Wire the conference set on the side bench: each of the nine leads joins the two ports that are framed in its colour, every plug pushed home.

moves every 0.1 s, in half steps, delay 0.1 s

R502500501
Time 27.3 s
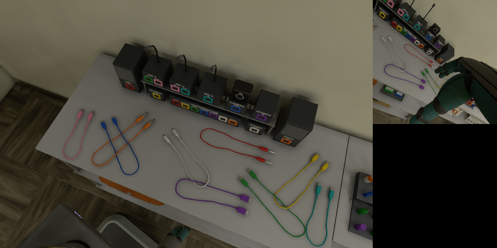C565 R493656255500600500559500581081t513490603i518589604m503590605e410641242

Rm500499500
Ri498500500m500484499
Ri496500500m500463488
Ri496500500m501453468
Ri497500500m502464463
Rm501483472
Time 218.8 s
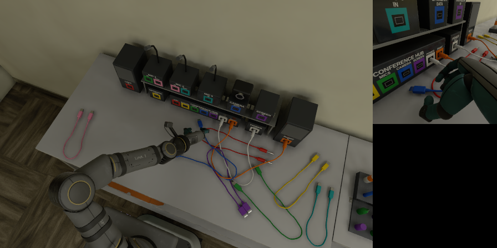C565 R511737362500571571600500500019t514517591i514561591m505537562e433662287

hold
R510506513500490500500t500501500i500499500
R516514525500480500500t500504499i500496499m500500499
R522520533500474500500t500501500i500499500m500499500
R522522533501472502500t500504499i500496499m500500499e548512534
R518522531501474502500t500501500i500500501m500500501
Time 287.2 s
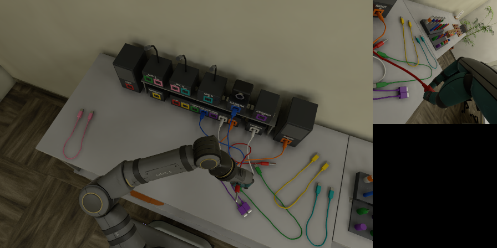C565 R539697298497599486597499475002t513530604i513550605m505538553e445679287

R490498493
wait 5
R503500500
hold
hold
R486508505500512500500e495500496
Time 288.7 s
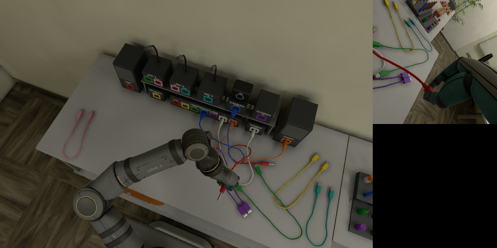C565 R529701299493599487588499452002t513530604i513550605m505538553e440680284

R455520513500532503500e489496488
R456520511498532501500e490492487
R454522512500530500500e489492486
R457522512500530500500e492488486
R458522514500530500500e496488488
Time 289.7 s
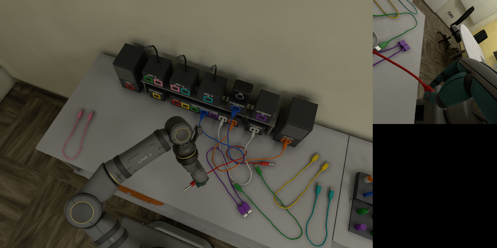C565 R508712306488599492556500417002t513530604i513550605m505538553e438677280

R446562538500536500500e508498507
R444566539501536502500e512498509
R446566538501536502500e514494509
R447564539501536502500e520488510
R452562536500534500500e520492513
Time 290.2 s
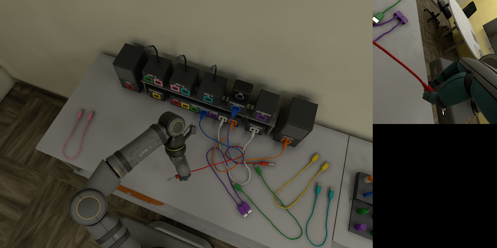C565 R495727315486599495531500405002t514529604i513550605m505538553e440676282

R457558532500528500500e518496511
R473550520501520502500e514498509
R487540510e509498506
R497532502e504502505
R500530500e499508506
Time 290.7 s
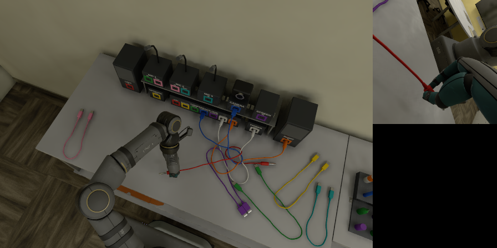C565 R489737319485599497517500401002t514529604i513550605m505538553e443675284

R503532500e498512504
R503530500e499512506
R502526499
R502518499t501513496i502487495
R502510499t500505499i500495499
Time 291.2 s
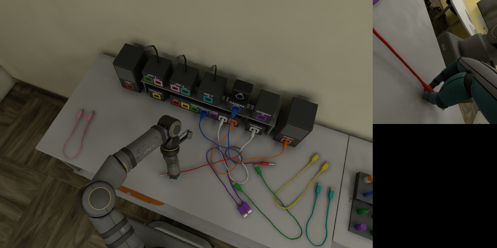C565 R489744319485599497517500401002t514529604i513550605m505538553e443678285

Rt500499500i500501500
Rt500499500i500501500
Rt500498500i500502500
Rt500498500i500502500
Rt500495500i500505500m500500501
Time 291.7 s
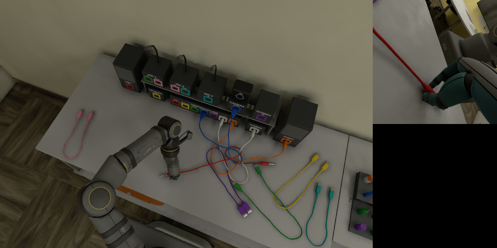C565 R489744319485599497517500401006t514526604i513552605m505538553e443678285

Ri500505500m500500502
Rm500499506
Rt499498500m500500505
Rm500500505
Rm500500502
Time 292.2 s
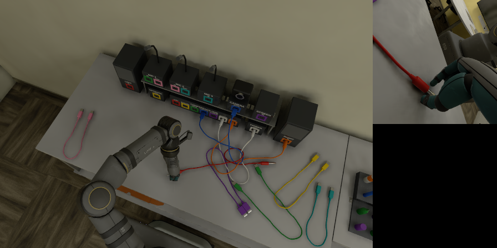C565 R489744319485599497517500401013t513522604i513557606m506537559e443678285

Rm500500502
Rm500500502
R503498500t500497500i500502500
R503490500t500495500i500504500m500500502
R502478499t500496500
R502464499
R502454499
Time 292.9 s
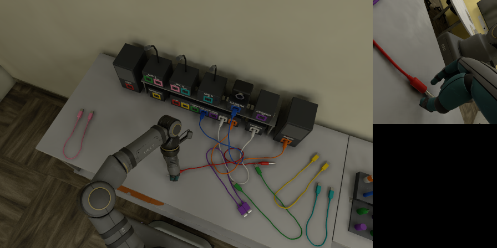C565 R489741319485599498517500401019t513517604i513561606m506537562e443677285

R503454500
R500460500
R500474500
hold
R503496500
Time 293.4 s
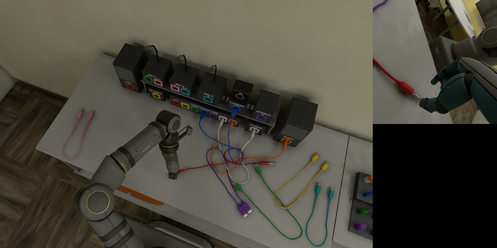C565 R489734319485599498517500401019t513517604i513561606m506537562e443674283

hold
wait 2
Re512480496
Re526462491
Re536452488
R503498498t500503500i500497500e538454487
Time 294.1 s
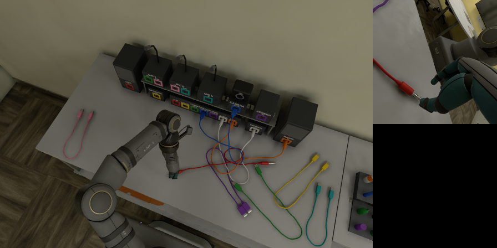C565 R489734319485599497517500401019t513517604i513561606m506537562e447669282

R510488493500492500500t500506499i500495499e528462484
R522476486500482500500t500502500i500498500e514468479
R541456472500466500500t500506499i500494499e508462464
R557438460500452500500t500499500i500501500e509452448
R571428452500442500500e517442435
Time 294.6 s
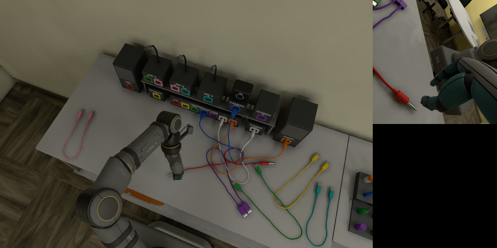C565 R495727315486599495534500406011t513523604i513556605m506537562e451660276

R581430452499434498500e523440428
R590442460499430498500
R598454467499426498500
R604466475499424498500
R606472478499424498500
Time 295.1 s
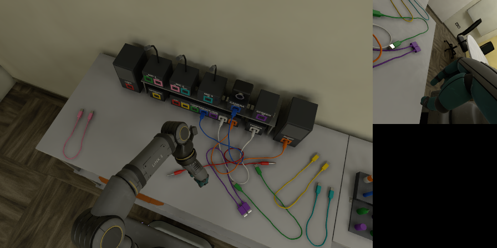C565 R515714306490599489578500437015t513520604i513559605m506537562e459648260

R607476480499424498500
R607480483500422500500
R604486490500422500500
R600492500499422498500
R592500516500422497500
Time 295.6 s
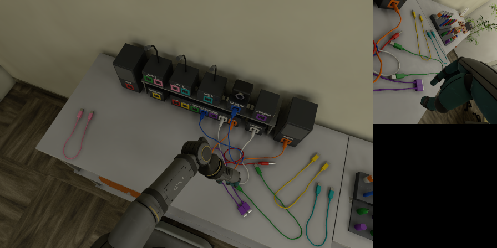C565 R538710303498599485600501492015t513520604i513559605m506537562e469642248

R583510531500422497500
R578516542502422499500
R577520547502422499500
R579520549502422499500
R577520550502424499500
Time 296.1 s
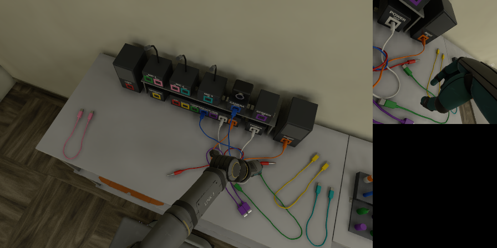C565 R556714311507599486586501550015t513520604i513559605m506537562e485641244

R574524552502424499500
R571528555502422499500
R562538563502422499500
R552548573503424500500
R541558582503426500500
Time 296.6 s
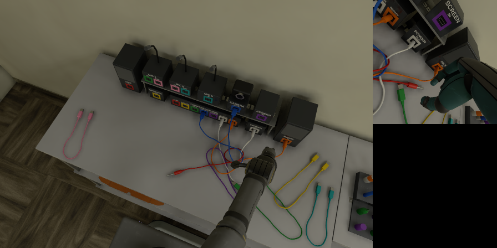C565 R571722325513599492543501590015t513520604i513559605m506537562e515652240

R534562582503430500500
R525554566502444499500
R517538547502462499500
R508518524502480499500
R503506510
